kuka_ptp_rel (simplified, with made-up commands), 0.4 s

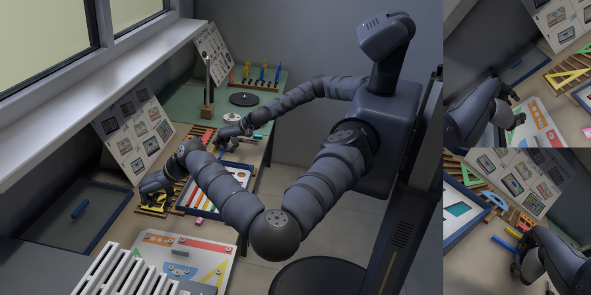R joints 67 41 -91 105 25 -55 70, 582 -110 -3, 16 4 -99, 96 24 17, 0, tips 18 35 105, 19 57 107, 7 43 72, -9 40 63, -21 39 57. L joints 61 84 -61 116 59 -67 52, 500 420 132, 0 0 -100, -96 -27 0, 16, tips 15 -25 124, 15 -69 125, 6 -43 74, -10 -40 66, -21 -39 59. Torso joints 556. Base. Camera -28 1054 816, 40 -75 -52, -87 -49 3

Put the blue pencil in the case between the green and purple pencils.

R: PTP_REL {A1 2.54, A2 0.26, A3 1.38, A4 2.78, A5 3.63, A6 -3.44, A7 -1.33}
R: GRIP(0.0)
R: SET_middle({middle_x 0.1, middle_y 0.1, middle_z -4.0})
R: SET_ring({ring_x 0.1, ring_y 0.0, ring_z -3.1})
R: SET_little({little_x -0.4, little_y 0.0, little_z -1.5})
L: GRIP(15.5)
